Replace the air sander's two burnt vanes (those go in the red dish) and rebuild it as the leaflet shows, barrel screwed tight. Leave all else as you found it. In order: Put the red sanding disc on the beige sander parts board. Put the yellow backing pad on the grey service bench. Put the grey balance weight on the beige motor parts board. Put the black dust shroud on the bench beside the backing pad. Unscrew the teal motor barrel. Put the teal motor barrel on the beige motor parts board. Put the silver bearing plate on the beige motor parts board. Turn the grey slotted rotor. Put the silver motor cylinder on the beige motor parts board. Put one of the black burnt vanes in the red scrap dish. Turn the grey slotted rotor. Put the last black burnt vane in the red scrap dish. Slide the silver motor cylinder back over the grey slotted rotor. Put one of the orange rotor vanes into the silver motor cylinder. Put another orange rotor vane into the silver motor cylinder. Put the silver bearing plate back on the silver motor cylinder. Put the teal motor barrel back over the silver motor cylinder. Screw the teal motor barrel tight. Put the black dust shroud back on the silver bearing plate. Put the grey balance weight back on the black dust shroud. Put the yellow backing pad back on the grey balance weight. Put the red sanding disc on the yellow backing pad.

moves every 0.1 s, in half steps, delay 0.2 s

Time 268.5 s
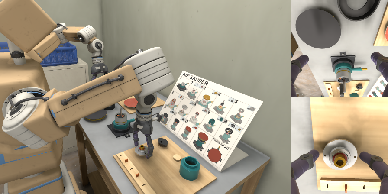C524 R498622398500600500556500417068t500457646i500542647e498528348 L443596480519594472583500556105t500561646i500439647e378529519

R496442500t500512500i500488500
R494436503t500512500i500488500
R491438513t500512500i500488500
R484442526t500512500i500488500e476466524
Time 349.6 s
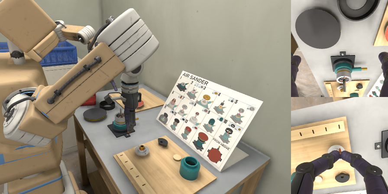C524 R482593403500600499469501595000t500494646i500509647e486510346 L443597480519594472583500556126t500575646i500426647e376526518

R464486599502518501500e470500595
R464490599503518499500e466504595
R465494597503516499500e461510592
R466498595503516499500e453516590
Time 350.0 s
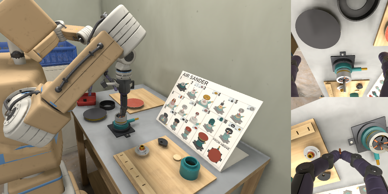C524 R475591422499600499481501598000t500494646i500509647e478509367 L443596480519594472583500556126t500575646i500426647e376526518

R470502583503514499500
R478506563503512499500
R487518538503508499500
R495534513
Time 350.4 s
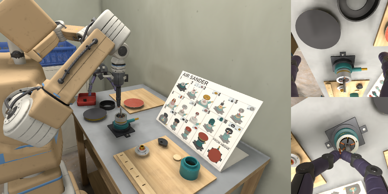C524 R468592440499600499492501600000t500494646i500509647e468513384 L442597481519594472583500556126t500575646i500426647e376526518

R500544500
R500540496
R499528497
R499512497
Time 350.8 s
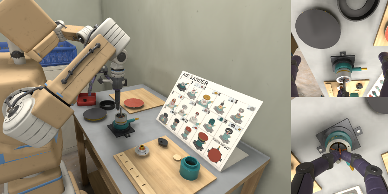C524 R468600442499600500493500600000t500494646i500509647e471518387 L443597480519594472583500556126t500575646i500426647e376526518

hold
hold
hold
hold
R498498495
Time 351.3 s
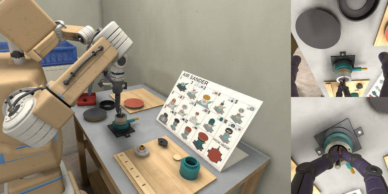C524 R468602442500600500493500600000t500494646i500509647e471519388 L443597480519594472583500556126t500575646i500426647e376526518

R499498493
hold
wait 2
R499506497
R500512496
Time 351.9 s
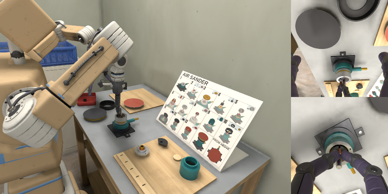C524 R468602442500600500493500600000t500494646i500509647e472519387 L443597480519594472583500555126t500575646i500426647e376526518

R500512496
R499508497
R499506497
R497506496
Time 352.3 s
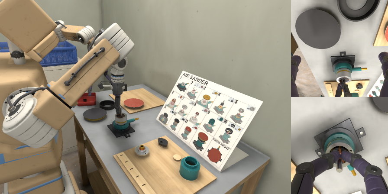C524 R468605442500600500493500600000t500494646i500509647e473520388 L443597480519594472583500556126t500575646i500426647e376526518

hold
R499500497
hold
hold
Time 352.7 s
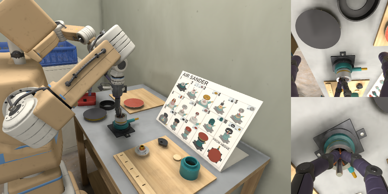C524 R468606442500600500493500600000t500494646i500509647e473521388 L443597480519594472583500556126t500575646i500426647e376526518

R500500496
R500504496t500505498i500492497
Rt500502499i500497499
Rt500499500i500501500
Rt500497500i500503500
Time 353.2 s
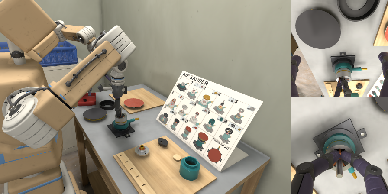C524 R468607442500600500493500600000t500493646i500509647e474522388 L443597480519594472583500556126t500575646i500426647e376526518

Rt500495500i500505500
hold
Rt500497500i500502500
hold
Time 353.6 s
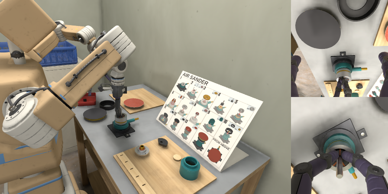C524 R468607442500600500493500600008t500489647i500513647e474522388 L443597480519594472583500556126t500575646i500426647e376526518

Ri500499500
hold
R499496497i500499499
R499482497
R499466497
R499446497
R500436496500494500500t500494499i500506500e473464491
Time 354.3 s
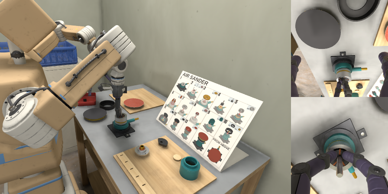C524 R468605442500600500493500600008t500488647i500512646e473520387 L443597480519594472583500556126t500575646i500426647e376526518

R507446483500468500500t500482499i500517500e480464483
R515464472500438500500t500472499i500528500e492468473
R523478465500422500500t500476500i500525500
R525486461500422500500
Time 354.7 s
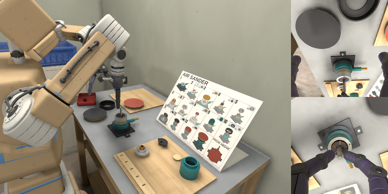C524 R469594440500600500476500597028t500477646i500521646e469512382 L442597480519594471583500555126t500575646i500426647e376526518

R524492458500422500500
R525494457500422500500
R527496458500420500500
R525498457500420500500e501482469
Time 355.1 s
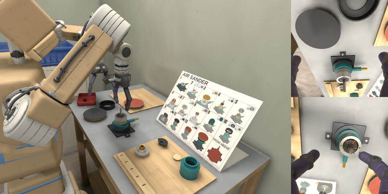C524 R475592432500600501427499568067t500458646i500541646e472508374 L443597480519594472583500556126t500575646i500426647e376526518

R525498457498420499500
R525500457500422500500e510496472
R527504458500422500500e522504471
R527506458500422500500e527508471
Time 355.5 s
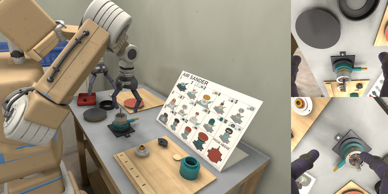C524 R480592423500600500401500515068t500457646i500542646e473504366 L443596480519594472583500555126t500575646i500426647e376526518

R526506459501422498500e528512472
R524508458501420498500e528514472
R523512460500420500500e525514475
R522514462498422499500e526516477
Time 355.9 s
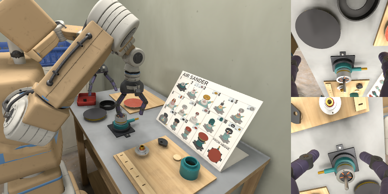C524 R487593415499600501410500457068t500457646i500542646e479506358 L443597480519594472583500556126t500575646i500426647e376526518

R525516461499422497500e521516477
R522518462501420498500e525518475
R521522464500420500500e526522475
R519524467500420500500e526526480
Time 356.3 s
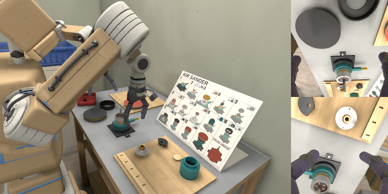C524 R492597407500600500448500414068t500457646i500542646e484510352 L443597480519594472583500556126t500575646i500426647e376526518

R519530469500420500500e524526483
R514534473501420498500e525528486
R510538481501422498500e522526493
R507540486501426498500e523532499
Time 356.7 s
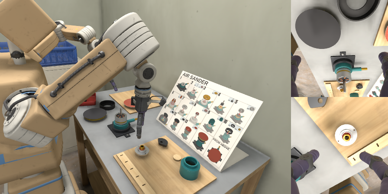C524 R497603400499600500506500400068t500457646i500542646e489515347 L443596480519594472583500556126t500575646i500426647e376526518

R503538490500442500500e523532503
R500532496500462500500e517526507
R498518499501482498500
hold
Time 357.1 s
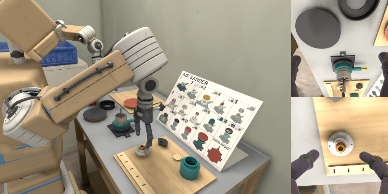C524 R498612398499600500551501414068t500457646i500542646e494521347 L443596480519594472583500556126t500575646i500426647e376526518

hold
R496498498500500500500
R499502497
R499516497
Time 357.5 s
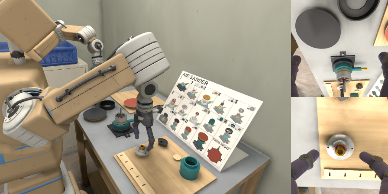C524 R498614398500600500555500417068t500457646i500542646e494521347 L443596480519594472583500556126t500575646i500426647e376526518

R497530496
R497536496
R499534497500502500500e519536508
R498520499e516530504
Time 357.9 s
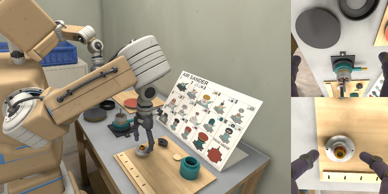C524 R498619398499600500556500417068t500457646i500542646e496525348 L443596480519594472583500556126t500575646i500426647e376526518

hold
hold
hold
hold
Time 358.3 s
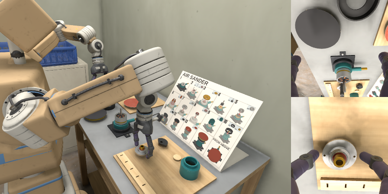C524 R498623397499600500555500416068t500457646i500542646e498528348 L443596480519594472583500555126t500575646i500426647e376526518

hold
R497498501
hold
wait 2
Rt500505500i500495500
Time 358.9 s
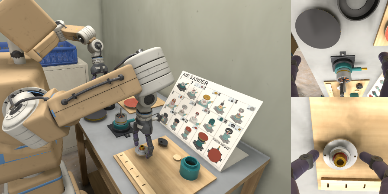C524 R498623398499600500555500416068t500457646i500542646e498528349 L443596480519594472583500556126t500575646i500426647e376526518

hold
Rt500505500i500495500
Rt500505500i500495500
Rt500505500i500495500
Rt500505500i500495500
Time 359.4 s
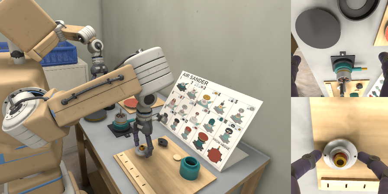C524 R498623398499600500555500416056t500464646i500536646e498528349 L443596480519594472583500556126t500575646i500426647e376526518

Rt500501500i500499500
Rt500505499i500492499
Rt500509498i500486497
Rt500511497i500482496
R498488499t500511498
R498470499t500512498i500482497
R495446504
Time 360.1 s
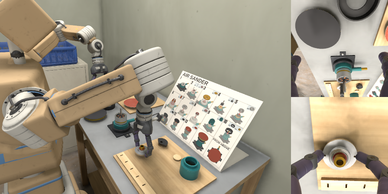C524 R498622398499600500555500416052t500466646i500535646e498528348 L443597480519594472583500556126t500575646i500426647e376526518

R491420513
R482410526
R472412544
R463424562
